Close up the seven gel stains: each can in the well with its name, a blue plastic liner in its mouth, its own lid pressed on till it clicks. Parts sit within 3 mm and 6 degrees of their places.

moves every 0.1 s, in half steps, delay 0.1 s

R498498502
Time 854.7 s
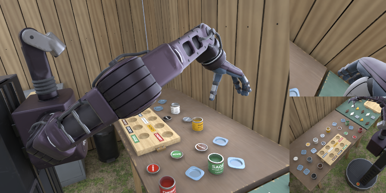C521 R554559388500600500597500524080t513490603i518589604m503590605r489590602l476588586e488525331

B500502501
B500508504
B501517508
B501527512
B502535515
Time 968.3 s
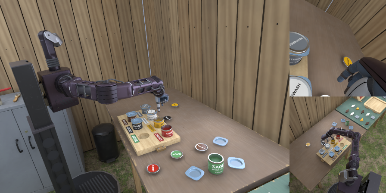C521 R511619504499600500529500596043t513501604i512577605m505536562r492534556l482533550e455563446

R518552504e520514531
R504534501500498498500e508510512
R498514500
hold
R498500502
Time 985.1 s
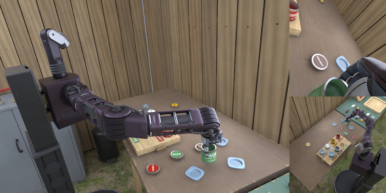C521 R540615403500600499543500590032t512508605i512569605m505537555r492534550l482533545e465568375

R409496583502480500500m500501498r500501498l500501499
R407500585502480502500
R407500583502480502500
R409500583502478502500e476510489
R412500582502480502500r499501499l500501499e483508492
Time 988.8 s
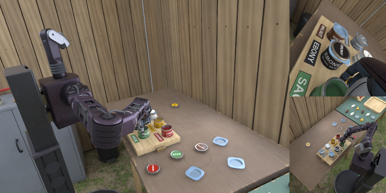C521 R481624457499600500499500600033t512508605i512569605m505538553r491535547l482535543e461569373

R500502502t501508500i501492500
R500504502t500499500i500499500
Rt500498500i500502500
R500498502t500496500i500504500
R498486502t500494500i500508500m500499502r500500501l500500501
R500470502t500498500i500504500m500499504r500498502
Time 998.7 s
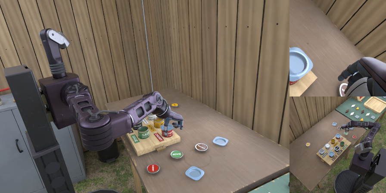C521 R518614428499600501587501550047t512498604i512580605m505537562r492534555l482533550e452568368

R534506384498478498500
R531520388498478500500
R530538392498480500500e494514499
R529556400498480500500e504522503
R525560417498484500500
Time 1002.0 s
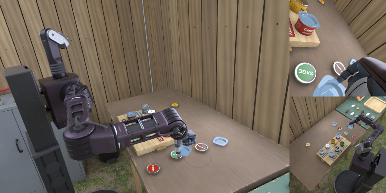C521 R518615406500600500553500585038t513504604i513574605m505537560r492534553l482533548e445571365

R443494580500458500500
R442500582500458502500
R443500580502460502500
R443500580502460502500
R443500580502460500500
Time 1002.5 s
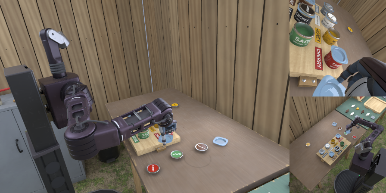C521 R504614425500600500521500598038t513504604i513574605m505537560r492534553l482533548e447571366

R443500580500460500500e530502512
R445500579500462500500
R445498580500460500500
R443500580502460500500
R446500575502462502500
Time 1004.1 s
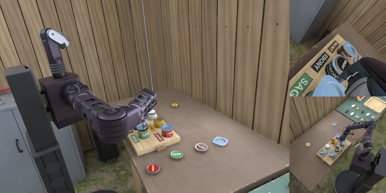C521 R481616457500600500465500594038t513504604i513574605m505537560r492534553l482533548e466567376

R502518502
R500520502t501502500
R500516502t500501500i500499500
R500510502t500499500i500501500
Rt500497500i500504500
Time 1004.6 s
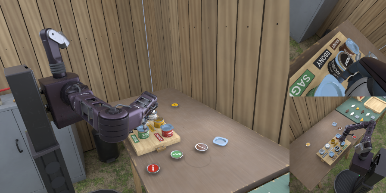C521 R481620457500600500465500594038t513504604i513574605m505537560r492534553l482533548e467567376

R498502502t500494500i500506500
Rt500496500i500505500
Rm500500501r500500501l500500501
Rm500500502r500500502
R500492502
R500478502l501500501
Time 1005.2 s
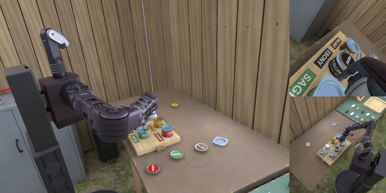C521 R481621457500600500465500594046t513499604i513580605m505537561r492534555l482533549e467567376

R508468500498502500500t500499500m500500501
R526470495500508500500
R553480489500518500500
R581490482500530500500
R603496476498538500500
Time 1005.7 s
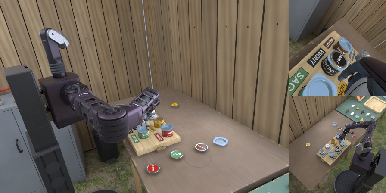C521 R488615455500600500473500596047t513498604i513580605m505537562r492534555l482533550e466567376

R614500474498540500500
R618500471500542500500
R620500472500542498500
R618500473498544498500
R620500474498544498500
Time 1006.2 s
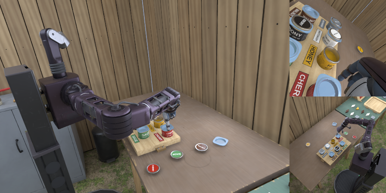C521 R517614448499600500508500600047t513498604i513580605m505537562r492534555l482533550e471566380

R618500473498542498500
R620500474500542498500
R620506474500542498500
R618520473498542498500
R609538476498540498500
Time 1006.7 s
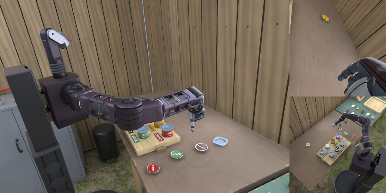C521 R547615441499600501543500590047t513498604i513580605m505537562r492534555l482533550e482565391

R601556478498538498500
R581558482498530498500e546514573
R560548486498522498500
R537528491498514498500
R513514497
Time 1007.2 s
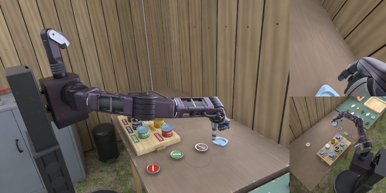C521 R568627436499600501565500576047t513498604i513580605m505537562r492534555l482533550e491569407

R502502500498502498500
hold
hold
hold
hold
R496498501
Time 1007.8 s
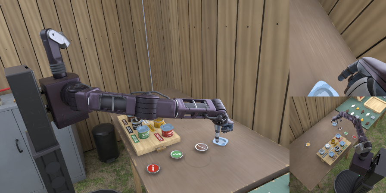C521 R569629436500600500566500575047t513498604i513580605m505537562r492534555l482533550e491570407

R496496501
hold
hold
hold
R498508502
R498516500
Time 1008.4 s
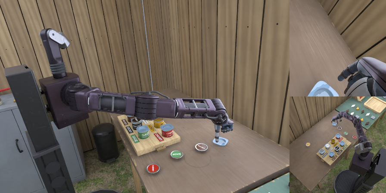C521 R569629436500600500566500575047t513498604i513580605m505537562r492534555l482533550e491570407

R498522500
R498524500t500505500i500496500
R496520501t500503500i500497500m500500499
R496514501t500504500i500497500m499500500
R498506502t500503500i500497500m500500499
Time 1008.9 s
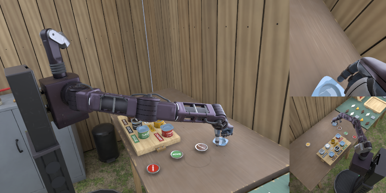C521 R569634435500600500566500575042t513502604i513577605m505537562r492534555l482533550e492573408

R498502502t500501500i500499500m500500501
hold
Rt500505500i500495500
hold
Ri500495500
Rt500501500i500498500m500500499
R498496502m500500498r500500499l500500499
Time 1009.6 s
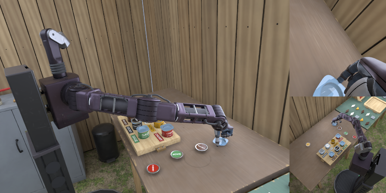C521 R569635436500600500566500575038t512505604i513573605m505537563r492534555l482533550e492573409

R495484503
R491468504500498500500m500500498r500500498
R477442512500490500500
R461422523500482500500
R439414536500474500500
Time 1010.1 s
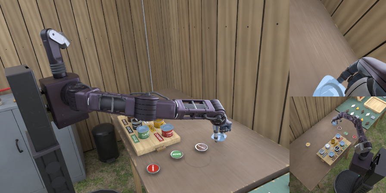C521 R565625438500600500562500579038t512504604i513573605m505537560r492534553l482533549e490568403

R423424547500468500500
R416450552500462500500
R413474556500460502500
R411490557502458502500
R409496557502458502500e487496485
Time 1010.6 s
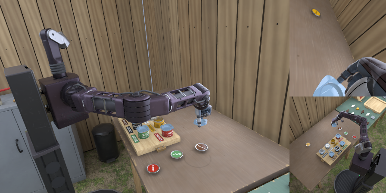C521 R545614450500600499534500594038t512504604i513573605m505537560r492534553l482533549e484564393

R409498557502458502500e492496490
R408500559500458502500e495496497
R408502559500458502500
R408500559500458500500
R409498557502458500500
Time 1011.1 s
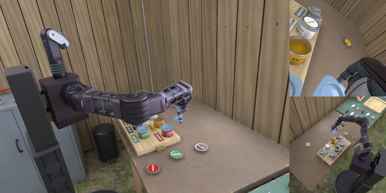C521 R525614463500600499503501600038t512504604i513573605m505537560r492534553l482533549e482563392

R411500557502460502500
R413500556500460502500
R422502549500464502500
R441508537500474500500e510492518
R461514523502484500500
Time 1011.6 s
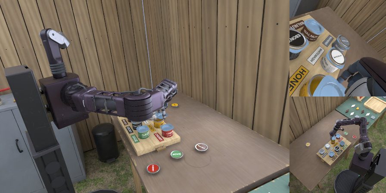C521 R504614477500600499468501595038t512504604i513573605m505537560r492534553l482533549e486563396

R482510510502492500500
hold
hold
hold
R500506502
R500512502
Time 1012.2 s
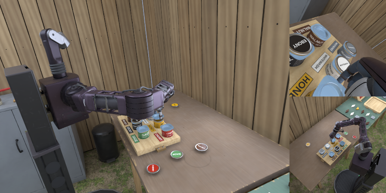C521 R502616478500600500465500594038t512504604i513573605m505537560r492534553l482533549e486563397

R498518502
R498520502l500500499
R498518500t500501500i500499500l500500499
R498510500t500499500i500501500l500500501
Rt500496500i500503500l500500501
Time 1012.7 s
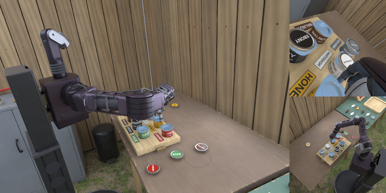C521 R502620478500600500465500594038t512504604i513573605m505537560r492534553l482533548e486564398

R498500502t500494500i500506500
Rt500496500i500506500m500500501r500500501
Rm500500502r500500502l500500501
Ri500501500
R498492502
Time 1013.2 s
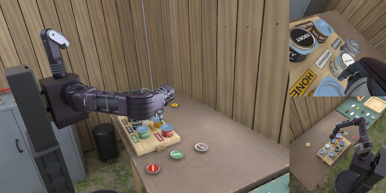C521 R502620478500600500465500594047t512499604i513580605m505537562r492534555l482533550e486564398

R498478502
R504466511500504500500t500503501i500497501
R510460529500510500500m500500499r500500499l501500499
R521468555498518500500m500499500r500501500l501500500
R534482583498528500500i500499500m500500499r500500499l500500499
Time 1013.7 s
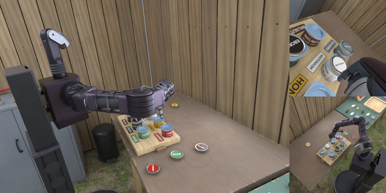C521 R504613483500600500471500596043t512501605i513577606m505537562r492534555l482533550e489562401

R543494601500536500500m500500499r500500499
R549500610500540500500e534480591
R548500612500540498500m500500499l500500499e530478600
R548500612500540498500e524482603
R546500612502540498500e517488606
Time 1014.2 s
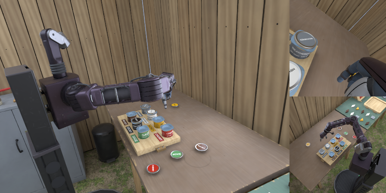C521 R516613509499600499503501600042t512502605i513577606m505537560r492534554l482533548e497557425

R548502612502540498500e510488612
R547512610500540498500
R546530605500538498500
R543548601500536498500
R540562592501534496500
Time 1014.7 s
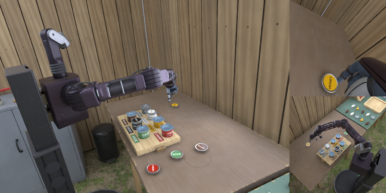C521 R527618536498600500535501594042t512502605i513577606m505537560r492534554l482533548e497559454

R533560576501528496500
R524550554500522498500
R514530531500514498500
R505514513
hold
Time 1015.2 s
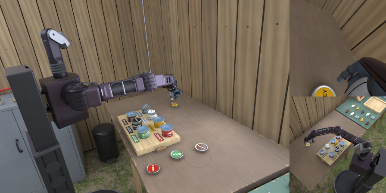C521 R533628548499600500550501587042t512502605i513577606m505537560r492534554l482533548e492568471

hold
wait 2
R498508500t500501500i500499500m500500499r500501499
R498516500t500501499i500499499m500500502r500500502l501500502
R498524500
R498524500i500499500m500500502r500500501l500500501
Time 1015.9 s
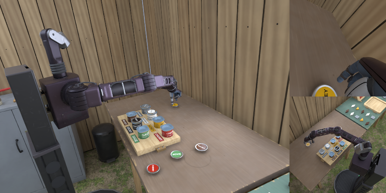C521 R533631548500600500549500587040t512503605i513576606m505536561r492534554l482533549e491570471

R498520500t500503500i500498500m500500501r500500501
R498514502i500496500m500500499r500500499
Ri500498500m500500501r500500501
Rt500503500i500498500m500500499r500500499
R496500499t500501500i500501500m500500501r500500501
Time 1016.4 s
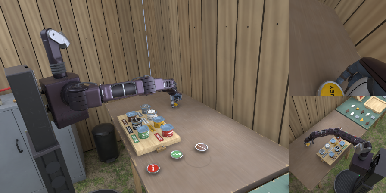C521 R533635548500600500550500587036t512505605i513573605m505536562r492534555l482533550e491572472

Rt500503500i500495500
Rt500503500
Rt500504500
Rt500502500i500498500m500500499r500500499
R498490500m500500498r500500498l501500499
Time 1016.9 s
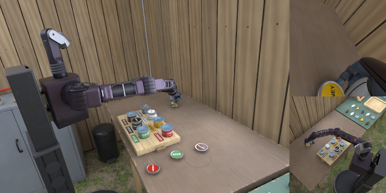C521 R533635548500600500550500587034t512507605i513571605m505536562r492534556l482533550e491572472

R496478497
R493454486t500503500i500497500m500500498r500500498l500501498e515458479
R482430468e522430445
R473420443e526418422
R463422423e523418401
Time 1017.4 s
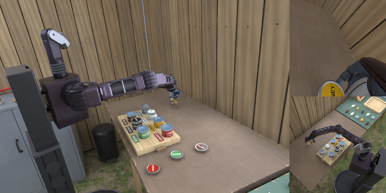C521 R531623542500600500550500587034t512507605i512571605m505537560r492534553l482534548e495560462

R457440410e516432395
R453460402e508448391
R450478398e502464392
R448492393e497484387
R447498391e493508378
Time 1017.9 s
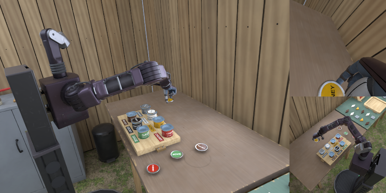C521 R520614518500600500550499587034t512507605i512571605m505536560r492534553l482534548e496548435

R449500391e486520381
R449498391
R448498393
R450500396
R453500400
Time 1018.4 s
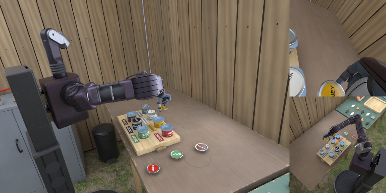C521 R508614491500600501550499587034t512507605i512571605m505536560r492534553l482534548e490554405

R462504417
R473510441
R484512468
hold
hold
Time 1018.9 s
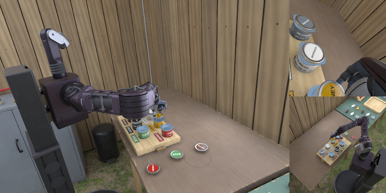C521 R502615478500600500549500587034t512507605i512571605m505536560r492534553l482534548e482560392

hold
hold
hold
R500502500
hold
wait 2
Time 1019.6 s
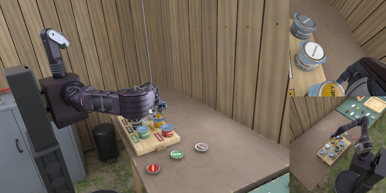C521 R502616478500600500549500587034t512507605i512571605m505536560r492534553l482534548e482560392

R498504502
R498508502
R498512502
R498510500i500498500m500500499
R498508502t500501500i500499500m500500499
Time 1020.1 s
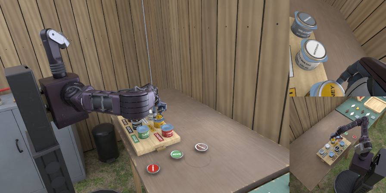C521 R502618478500600500550500587034t512507605i512571605m505537560r492534553l482534548e482560392

R498506502t500499500i500501500m500500501
Rt500496500i500503500m500500501
Rt500496500i500504500
R498490500i500504500
R498482500t500506500i500494500m500500502r500500502l500499503
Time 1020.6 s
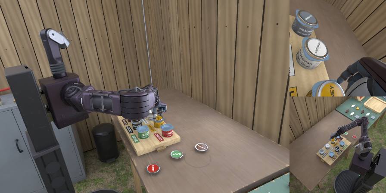C521 R502618478500600500550500587039t512503605i512575605m505536560r492534553l482534548e482560392

Rt500511500i500488500
Rt500511500m500500502
Rt501500500i501499500
Rt501502500i501498500m500500499r500500499l501500499
Ri500497500m500500501r500500501l501500500
Rt500504500
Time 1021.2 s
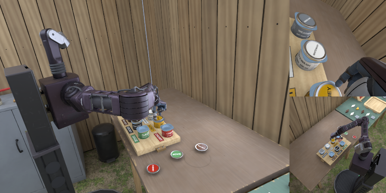C521 R502616477500600500549500587027t513511605i513566605m505536562r492534555l482533550e482560392

Rt500501500i500499500m500500501
Rt500504499i500496499m500500499r500500499l500500499
Rt500503500i500499500m500501500r499500500l500500499
Ri500497500m500500499r500500499
R500502502i500501500m500500501r500500501
R500506502l500500501
R498512502
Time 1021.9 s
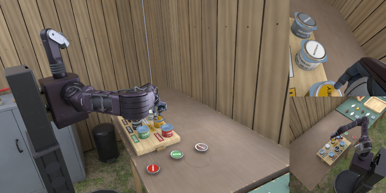C521 R502617478500600500550500587018t513517605i513560605m505536562r492534555l482533550e482560392

R498514500
R498520500
R500524500i500501501
hold
R500522500
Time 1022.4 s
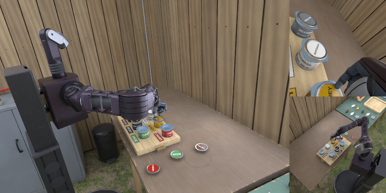C521 R502617478501600501549499587019t512517604i513561605m505536563r492534556l482533550e482560392

hold
Ri500502500
hold
R500516500
R500502500t501500500i500502501
R501488494t501486500i500516500m500500499
R504474482t501479499i500523499
